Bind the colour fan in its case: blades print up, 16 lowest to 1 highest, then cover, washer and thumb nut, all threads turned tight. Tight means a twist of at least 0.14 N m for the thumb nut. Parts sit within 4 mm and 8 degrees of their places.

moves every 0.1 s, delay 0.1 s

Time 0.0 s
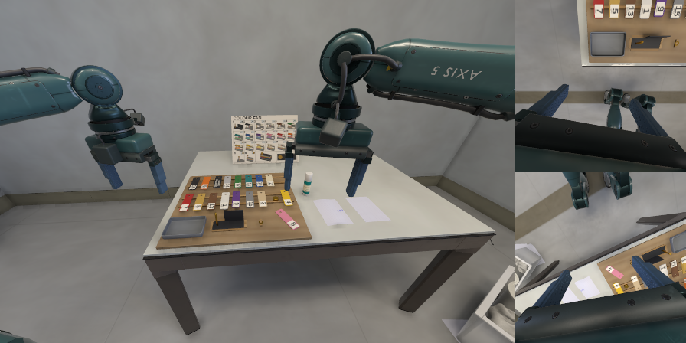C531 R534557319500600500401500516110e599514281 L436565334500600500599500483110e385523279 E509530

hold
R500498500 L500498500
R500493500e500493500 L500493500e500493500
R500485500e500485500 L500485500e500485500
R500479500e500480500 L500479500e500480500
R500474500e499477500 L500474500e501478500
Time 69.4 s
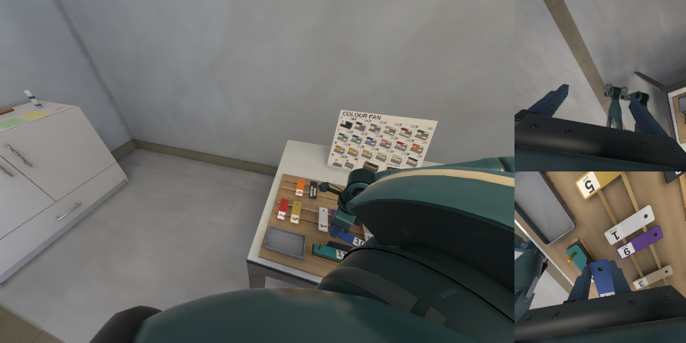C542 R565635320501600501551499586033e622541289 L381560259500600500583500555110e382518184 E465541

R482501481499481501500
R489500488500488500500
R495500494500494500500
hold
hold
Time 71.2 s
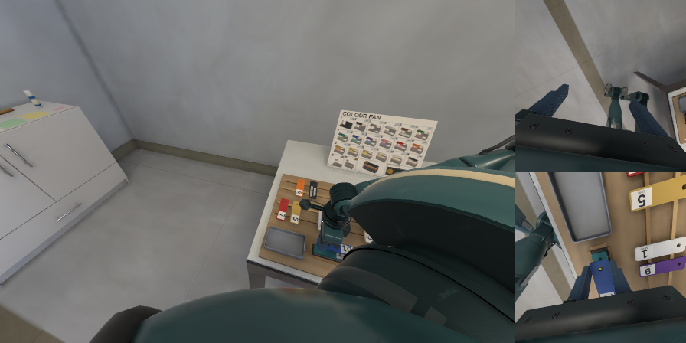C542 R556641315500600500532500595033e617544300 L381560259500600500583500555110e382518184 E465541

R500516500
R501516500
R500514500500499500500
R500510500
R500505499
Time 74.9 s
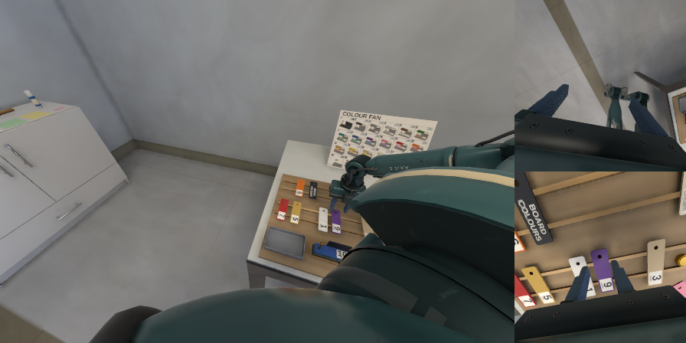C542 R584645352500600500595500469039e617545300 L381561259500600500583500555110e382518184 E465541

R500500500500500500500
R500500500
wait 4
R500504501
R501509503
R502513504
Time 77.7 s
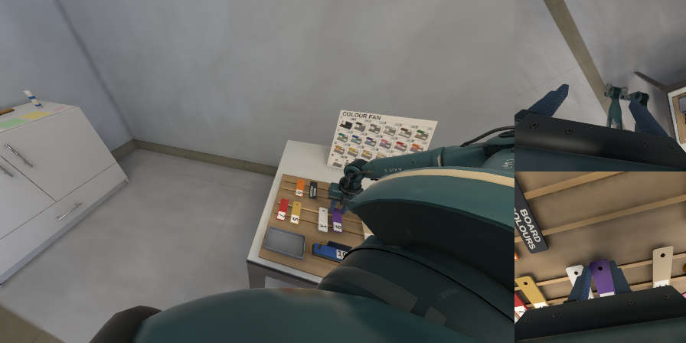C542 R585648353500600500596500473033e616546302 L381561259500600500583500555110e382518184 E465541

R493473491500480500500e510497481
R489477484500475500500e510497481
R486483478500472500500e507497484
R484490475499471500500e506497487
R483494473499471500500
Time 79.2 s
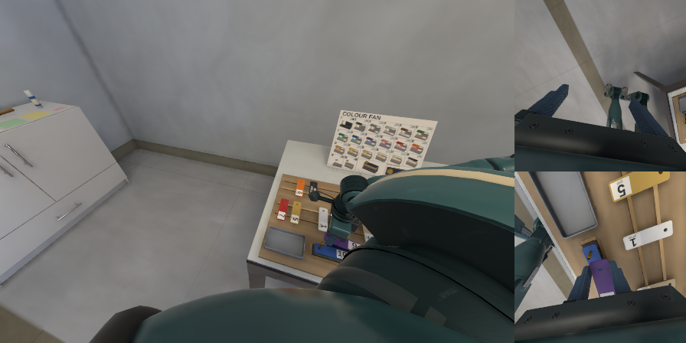C542 R561636315500600500537500593033e621542292 L381561259500600500583500555110e382518184 E465541

R497500494500495500500
R499500499500498500500
hold
hold
hold
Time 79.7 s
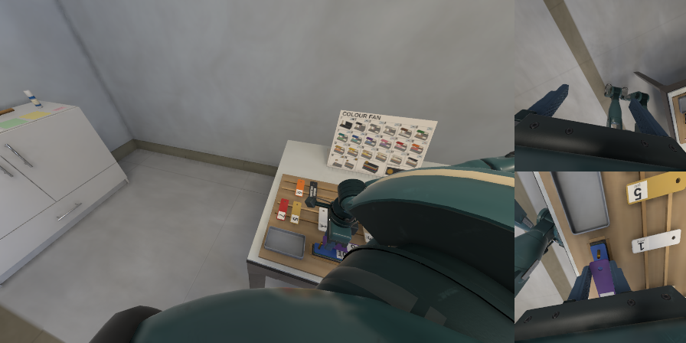C542 R560636314500600500532500595033e621542293 L381560259500600500583500555110e382518184 E465541

hold
R497501501
R493503502
R492504503
R493505502
R496505501
R499505500
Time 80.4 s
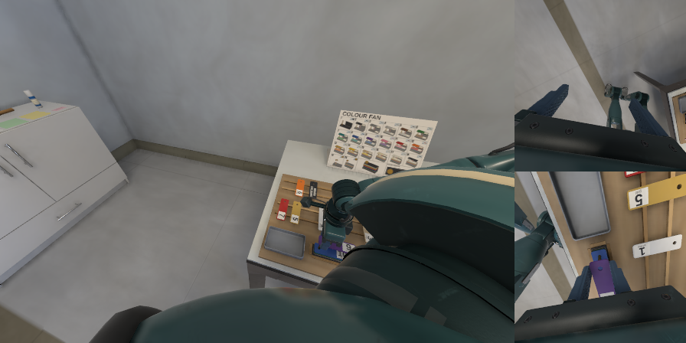C542 R556638315500600500532500595033e618544298 L381561259500600500583500555110e382518184 E465541

R500506500
R500508500
R500510500
R500513500
R500514500
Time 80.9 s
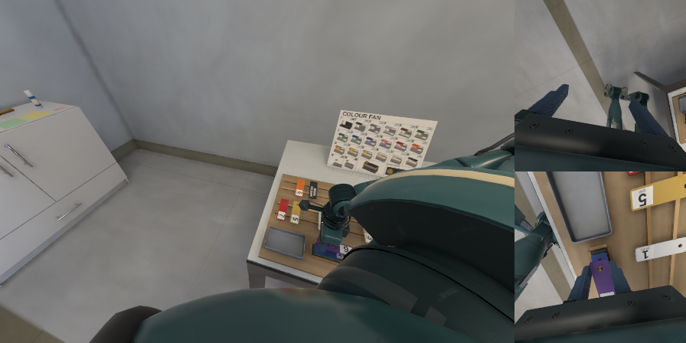C542 R556642315500600500532500595033e617545301 L381561259500600500583500555110e382518184 E465541

R500514500
R500512500500499500500
R500510500
R500506500500499500500
hold
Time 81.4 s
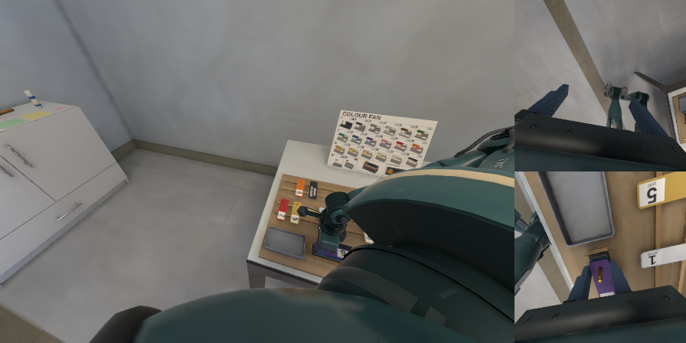C542 R556649315500600500531500595033e614547305 L381561259500600500583500555110e382518184 E465541

hold
hold
hold
R500500500500500500510
R500500500500500500507
hold
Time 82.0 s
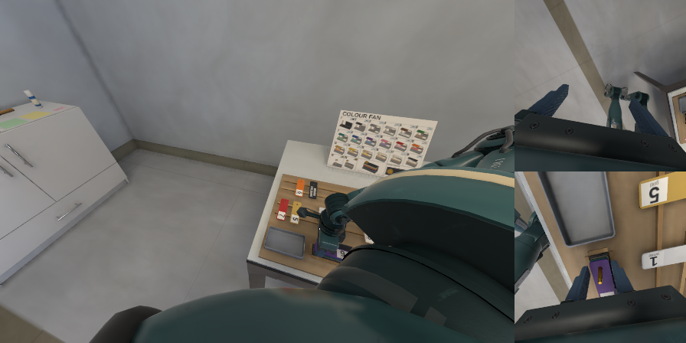C542 R556649315500600500531500595042e614547305 L381561259500600500583500555110e382518184 E465541

hold
R500498500
R500491500
R500482500
R499474500
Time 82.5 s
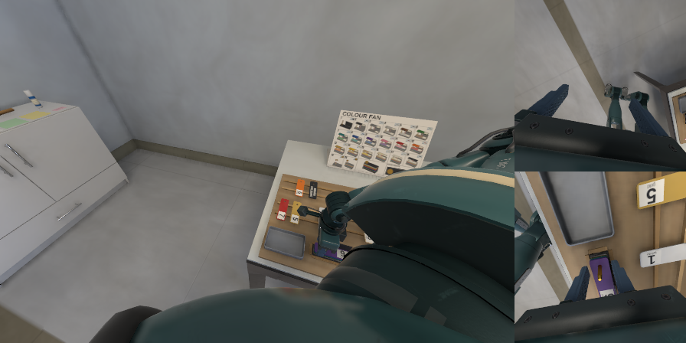C542 R556645315500600500531500595040e616545303 L381561259500600500583500555110e382518184 E465541

R503469500500501500500
R521474497500506500500e518487459
R539484495500512500500e521484444
R551495493500519500500
R556502493500525500500
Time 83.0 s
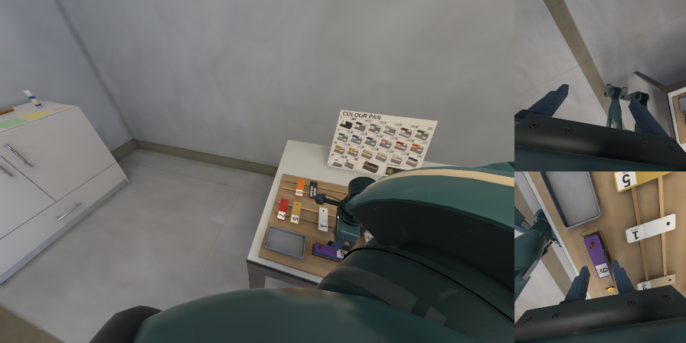C542 R571634313500600500547500588040e624538279 L381560259500600500583500555110e382518185 E465541

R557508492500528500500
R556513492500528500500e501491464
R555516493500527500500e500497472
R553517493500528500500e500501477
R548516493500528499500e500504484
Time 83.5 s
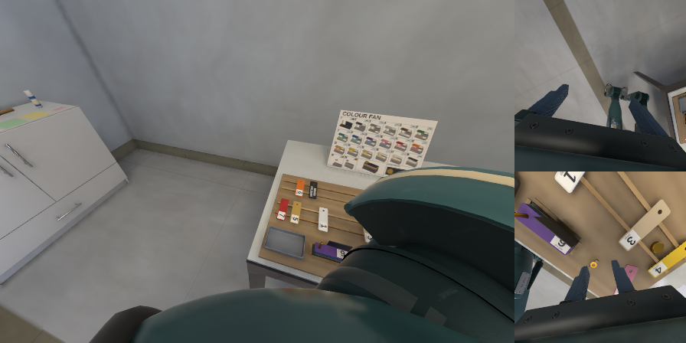C542 R601641309499600500585501553040e625533260 L381560259500600500583500555110e382518184 E465541

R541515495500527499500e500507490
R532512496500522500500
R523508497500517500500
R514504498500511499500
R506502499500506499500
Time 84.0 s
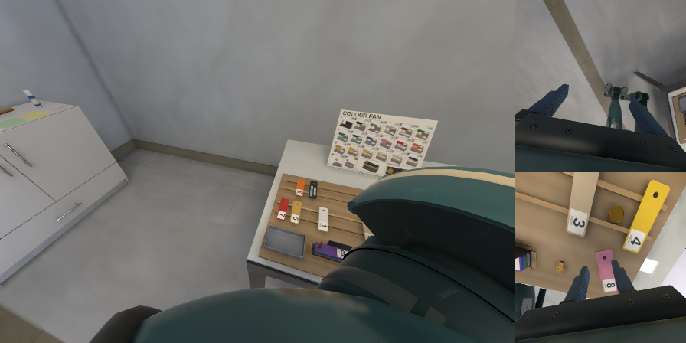C542 R617646307500600500598500518040e625535257 L381560259500600500583500555110e382518185 E465541

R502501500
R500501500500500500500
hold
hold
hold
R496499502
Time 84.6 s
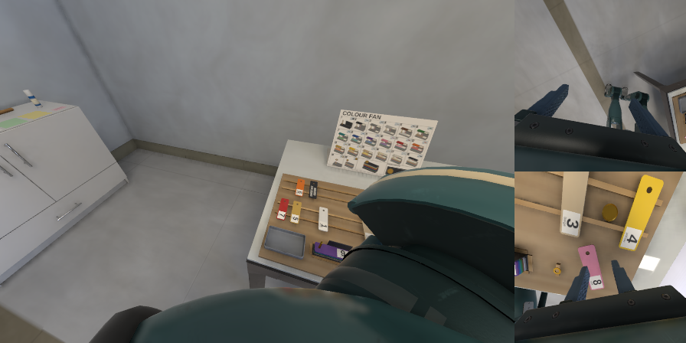C542 R617647307500600500599500516040e625535257 L381560259500600500583500555110e382518184 E465541

R491499504
R487500506500501500500
R487500506
R491500504500501500500
R495500502
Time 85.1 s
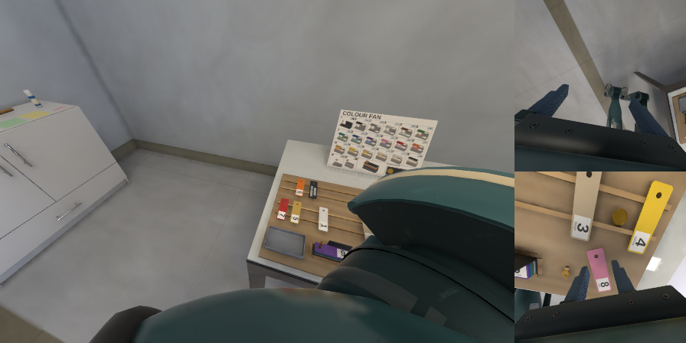C542 R612646309500600500599500515040e625536260 L381560259500600500583500555110e382518184 E465541

hold
R499500500
hold
hold
hold
R500506503e501507503
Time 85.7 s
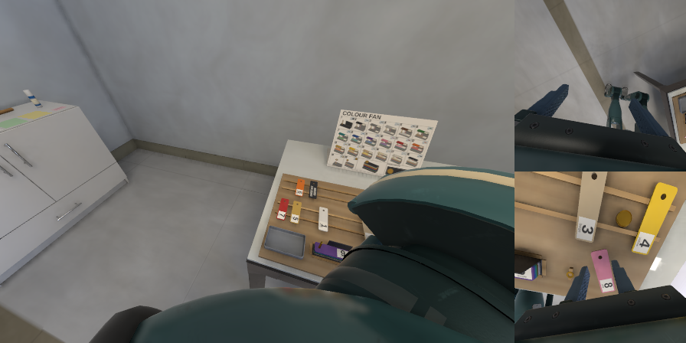C542 R611646309500600500599500514040e625536260 L381560259500600500583500555110e382518184 E465541

R500513506
R500518505500501500500
R499518502
R499512501
R500506500
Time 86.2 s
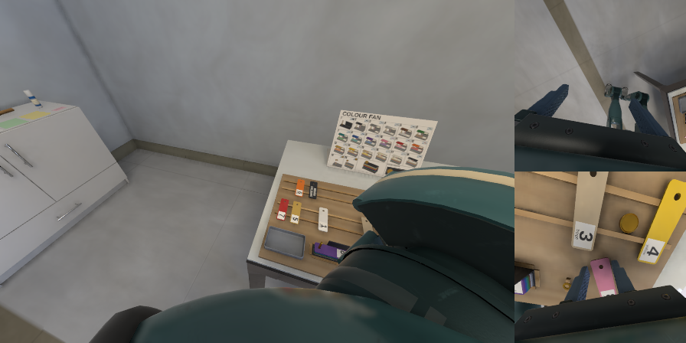C542 R611655311500600500599500513040e626541266 L381561259500600500583500555110e382518184 E465541

hold
hold
R500500500500500500490
hold
hold
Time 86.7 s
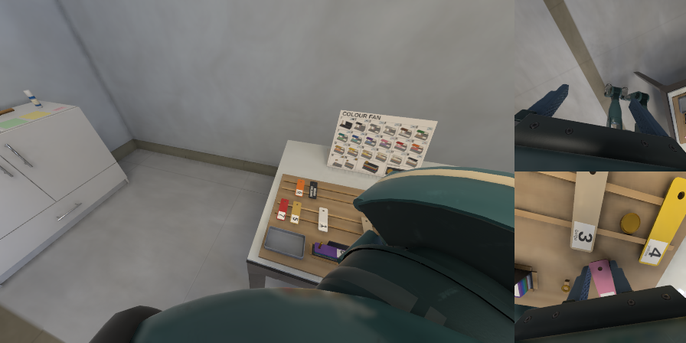C542 R611655311500600500599500513034e626542266 L381560259500600500583500555110e382518184 E465541

hold
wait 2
R500494500
R500486500500499500500
R497473500500494500500e499487484
R492463501500488500500e498481481
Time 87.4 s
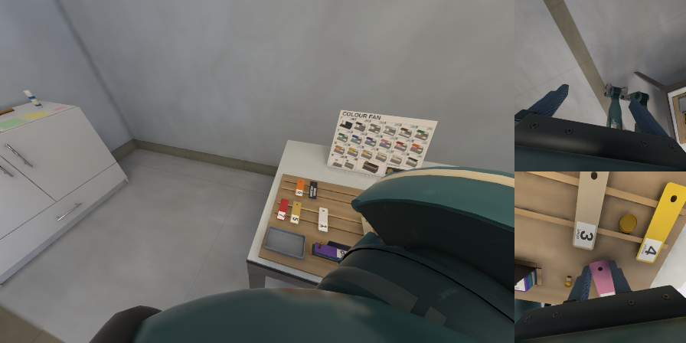C542 R610649311500600500598500517033e626538262 L381560259500600500583500555110e382518184 E465541

R476464501500480500500e497482491
R460472502500474500500e498488502
R449482503499472500500e500497516
R445491503499472500500e501505527
R445497503500472500500
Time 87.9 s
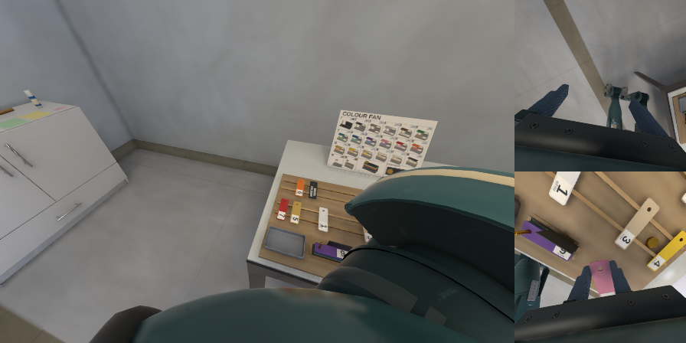C542 R589636313501600500581500559033e625534266 L381560259500600500583500555110e382518184 E465541

R445500502500472501500
R449501502500472501500
R456501502500473501500
R466501501500477500500
R475501500500483500500
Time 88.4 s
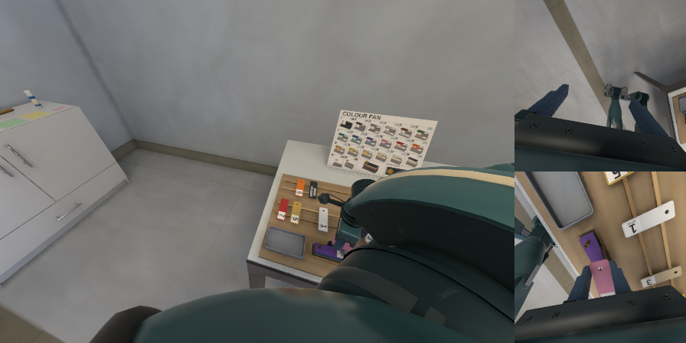C542 R564636314500600500542500591033e622540288 L381560259500600500583500555110e382518184 E465541

R486500501500489500500
R494500501500495501500
R498500500
R500500500500500500500
R500500500
hold
